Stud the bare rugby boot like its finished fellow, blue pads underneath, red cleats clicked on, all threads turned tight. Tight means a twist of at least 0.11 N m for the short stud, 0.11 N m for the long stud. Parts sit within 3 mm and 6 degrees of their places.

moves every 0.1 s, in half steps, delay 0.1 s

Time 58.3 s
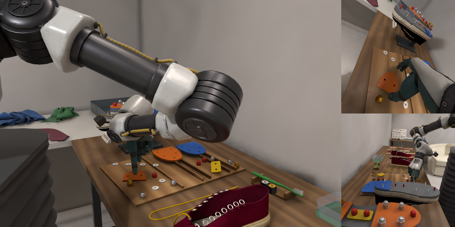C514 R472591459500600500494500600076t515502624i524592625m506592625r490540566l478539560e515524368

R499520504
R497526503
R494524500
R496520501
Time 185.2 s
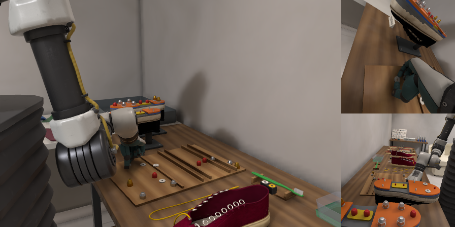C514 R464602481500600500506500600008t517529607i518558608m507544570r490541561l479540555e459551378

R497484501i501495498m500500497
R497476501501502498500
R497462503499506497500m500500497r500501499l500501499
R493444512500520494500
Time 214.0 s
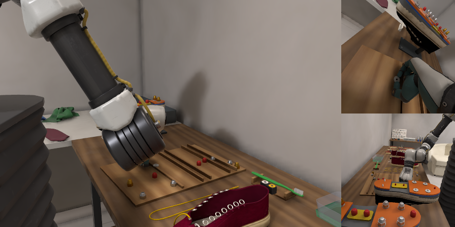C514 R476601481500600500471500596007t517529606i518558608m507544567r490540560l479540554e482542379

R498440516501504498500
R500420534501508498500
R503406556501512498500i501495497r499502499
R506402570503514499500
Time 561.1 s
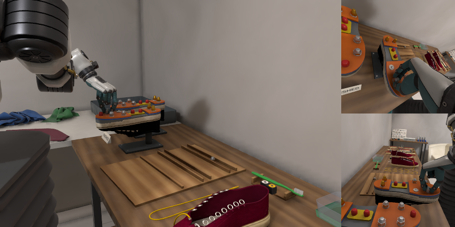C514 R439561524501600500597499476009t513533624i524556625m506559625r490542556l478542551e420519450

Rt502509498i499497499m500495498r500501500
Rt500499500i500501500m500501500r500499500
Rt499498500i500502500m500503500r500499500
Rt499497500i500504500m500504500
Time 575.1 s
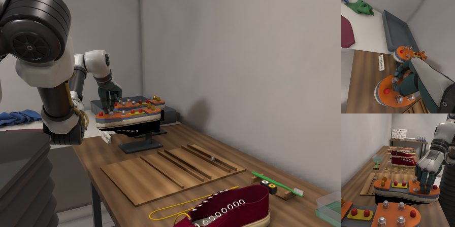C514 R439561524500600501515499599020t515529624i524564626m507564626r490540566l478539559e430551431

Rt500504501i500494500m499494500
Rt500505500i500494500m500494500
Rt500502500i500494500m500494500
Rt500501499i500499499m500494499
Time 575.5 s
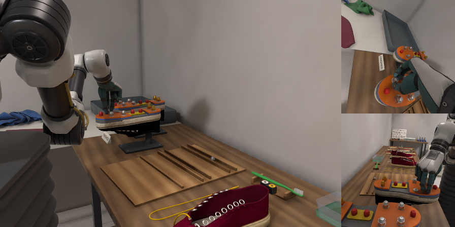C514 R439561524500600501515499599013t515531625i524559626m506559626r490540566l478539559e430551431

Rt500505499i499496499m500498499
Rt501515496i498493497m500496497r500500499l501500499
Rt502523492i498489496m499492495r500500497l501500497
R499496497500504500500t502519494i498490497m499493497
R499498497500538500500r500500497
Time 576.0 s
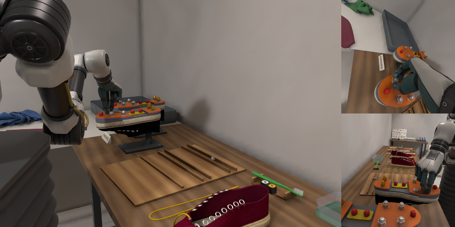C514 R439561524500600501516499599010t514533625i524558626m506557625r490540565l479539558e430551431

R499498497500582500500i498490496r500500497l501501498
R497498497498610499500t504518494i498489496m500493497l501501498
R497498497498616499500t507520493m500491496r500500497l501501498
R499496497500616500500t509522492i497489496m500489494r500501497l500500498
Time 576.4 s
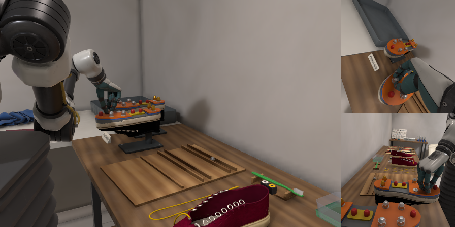C514 R439561524500600500566501575009t510534624i525557626m506558626r490540561l479540555e421545434

R499496497500614500500t510523492m500488494l500500498
R499496496501602498500i496489495m500487493r500501497l500500498
R502496494500584500500t510522492i497490496l500501498
R500496494500574500500
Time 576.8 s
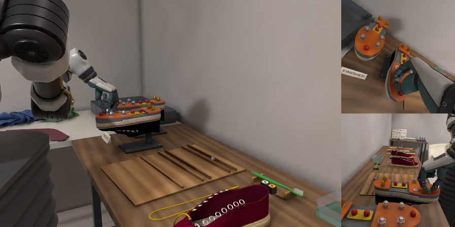C514 R438561524500600500599500517007t510535624i525555625m506559626r490541558l479540553e419534442

R500496494500562500500t512522492m499485493r500501499
R501496492500536500500
Rt514522491m498484492r499502499l500501500
hold
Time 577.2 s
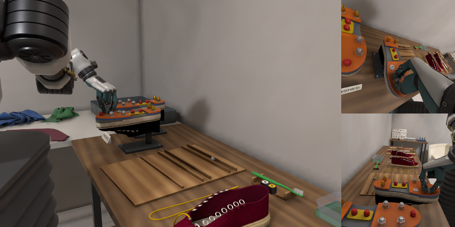C514 R438561525501600501597499477006t509535624i525553625m508559626r490542556l479541551e420520450

R501496492499502502500
Rt515522492
hold
Rt514519493i497493497m499486493
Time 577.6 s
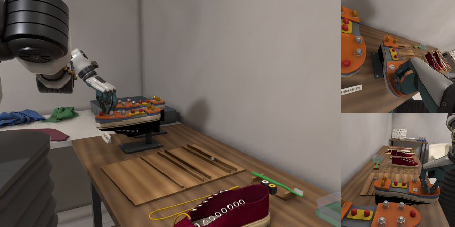C514 R438561525501600500597499476006t510535624i525554625m506559626r490543556l478542551e420519450

Rt505508498i498497499m500494498
Rt499500500i500501500m500501500
Rt499498500i500503500m501503500
Rt500496500i500505500m500505500
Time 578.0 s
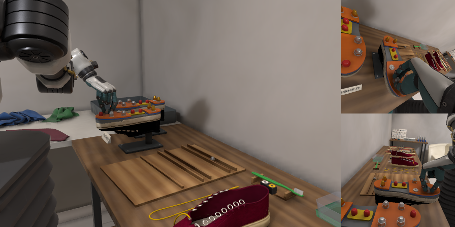C514 R438561525501600501597499476009t509533624i525555625m506560626r490543556l478542551e420519450

Rt503495500i500509500m500506500r500499504l501498502
Rt505495500i499509500m500503500l501498503
Rt504498500i499505500m500501499r500498507l500498505
R498498499500498500500t503501500
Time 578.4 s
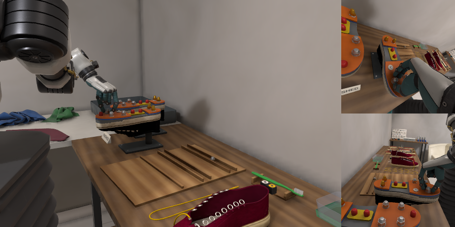C514 R439561524500600500597500476022t513528624i525565625m506565626r490542559l479540553e420519450

R498498499500478500500i499499500r500501503
R496498499499452502500r500500502l501500502
R497496497500436500500r500500502
R499494496502424501500r500499503l501500502
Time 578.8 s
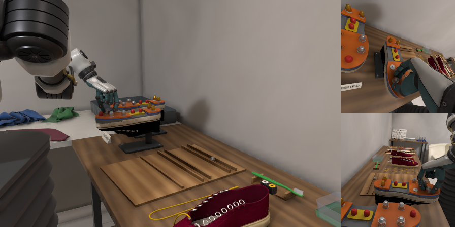C514 R439561524499600500600501497020t515529624i524564625m506565625r490541564l478539557e419529445

R499496496502408501500r500499501l500500502
R499498497501392498500r500499501
R499498497501384498500
R499496497501382498500
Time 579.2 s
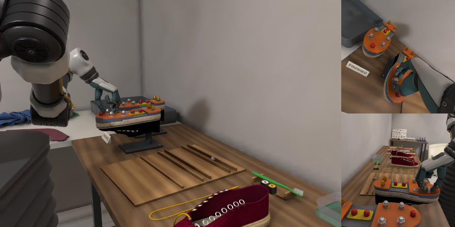C514 R439561524499600500580501560020t515529624i524564625m506565625r490540566l478539559e421545434

R499496497501382498500
R498494499503398499500
R498494499502442501500
R498496499500480500500
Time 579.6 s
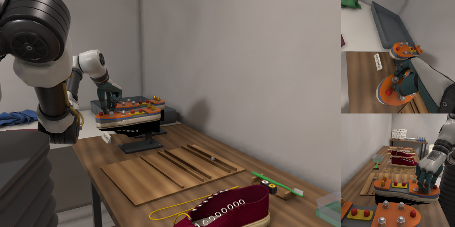C514 R439561524500600500524500597020t515529624i524564625m506565625r490540566l478539559e428551431

hold
hold
Rt500502500i500497500m500497500
Rt500504500i500496500m500495500
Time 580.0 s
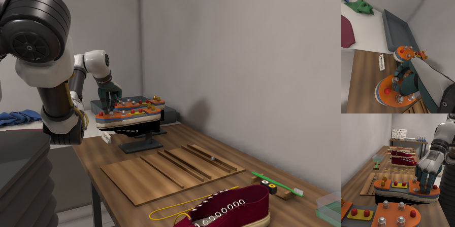C514 R439561524500600500515500599020t515529624i524564625m506565625r490540566l478539559e429551431

R499496497i500495500
Rt500504500i500495500m500495500
Rt501512496i499495498m500495497r500500499l501500499
Rt503524491i498490496m500490495r500500497l501500497
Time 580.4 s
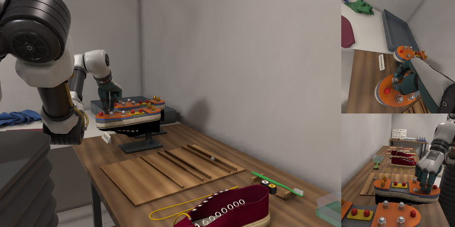C514 R439561524500600500516500599012t515533624i524559625m506560625r490540566l478539559e429551431

R499496497500502500500t504532485i497486493m499486492
R499494497500538500500r500500497
R498494499500582500500t504533484i497484493m499484492r500500497l501501498
R498494499500610500500t505535481i496481492m500485492l501501498
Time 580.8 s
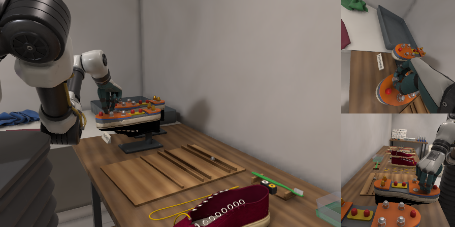C514 R438561524499600500541501591007t513536623i524558624m504557624r490540562l479539556e425549431

R500494500501616498500t508538479i496480492m501483491r500500497l500501498
R503494497501618498500t511536481i496483493r500500497l500500498
R506492496501616498500t514532484i496487494m504484491l500500498
R505492498500604500500t511524489i495491496m505491495r500501497l500501498
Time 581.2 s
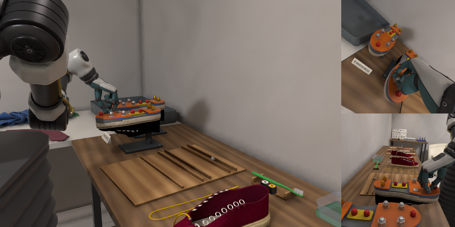C514 R437561524499600500594501535000t506543620i526555624m501556624r490540559l479540553e418538439

R511492500500588500500t511515494i495492497m504492496l500501498
R512496502500576500500t508505498i494492497m501492496
R515496499501564498500t508502501i494492498m502490497r500501499l500501499
R515496495500538500500t508497503i495495499m502492498r500502499
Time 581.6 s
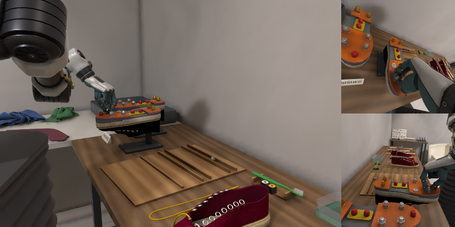C514 R437561524500600500599500486000t507544620i526559625m504558625r490541557l478541552e419525447

Rt509502501
Rt509504500
Rt509503500i498497499m501500500
R498502499500500500500t507502500i499497499r500500501
Rt503501500i500499499m500501500r500500501
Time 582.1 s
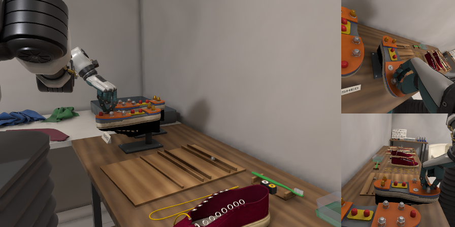C514 R439560524500600500597500476003t507538623i524558626m506555624r490542556l478542551e420519450

Rt499500500i501500500r500500499
Rt500498500i500502500m499502500r500500499
Rt501495500i500504500m500505500
Rt505491501i500508499m500509500r500500503l501498502
Rt509489502i499506500m501510501r500499504l500499502
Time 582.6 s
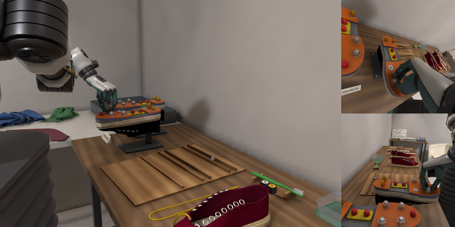C514 R439560524500600501597500476007t505537622i525560626m505557624r490542556l478542551e420519450

Rt511491502i499503500r500497505l501498506
Rt507497501m500502501r500499506l500500504
R498494495t502501501i500499500l500499502
R498492495t499503500m500499500r500501503l500500502
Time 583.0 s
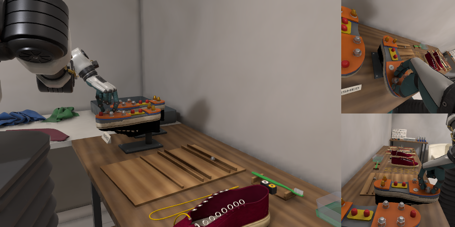C514 R439561524500600500597500476025t516526624i524565625m506566625r490540563l479540556e420519450

R497486497t499502500r500500502
R499480497
R499474497l500500502
R499474497
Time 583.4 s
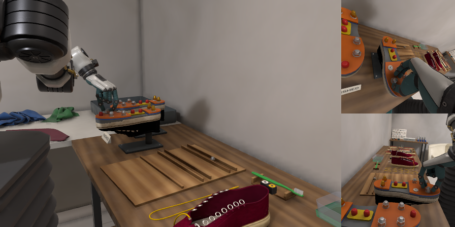C514 R439558524500600500597500476022t515528624i524565626m506565625r491541565l478540558e420518450

R499480497
Rl501499501
hold
hold
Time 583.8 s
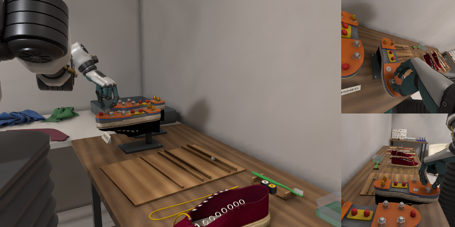C514 R439556524500600500597500476022t515528624i524565626m506565625r491540566l479539560e420518450

Ri500501500
Rt500493501i499509502m499494496
Rt500479502i497524502m499482481
Rt500467500i494533499m499480465
Rt500467497i495531496m500485460
Ri495519496m501496470
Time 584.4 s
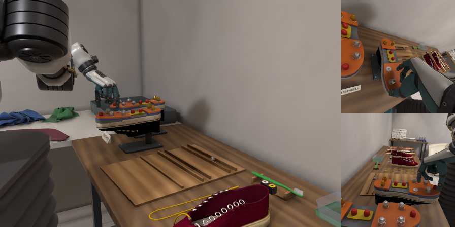C514 R439555524500600500597500476051t515504626i520593627m505545598r491540566l479539560e420518450

Ri496508498
Rm501500493
hold
hold
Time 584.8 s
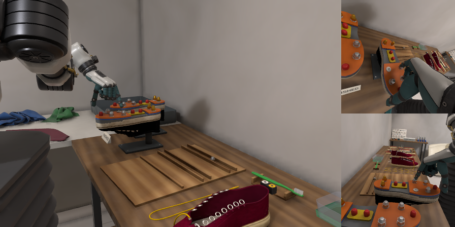C514 R439556524500600500597500476071t515489623i515606624m506544575r491540566l479539560e420518450

hold
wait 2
R499476497501494498500t500513502i500494502
R504458499501484498500t500518502i500488502
R523454500500466500500t500516501i500488501
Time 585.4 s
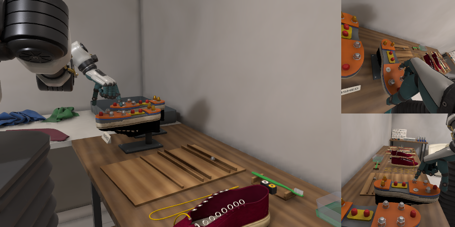C514 R439553524500600500598500479064t515494624i515602625m507543574r491540566l479539560e420518450

R548464498499450504500t500512500i500489500
R577478494494438504500t500512500i500491500
R598488489492432505500t500516500i500489500
R611502487487434508500t500513500i500489500
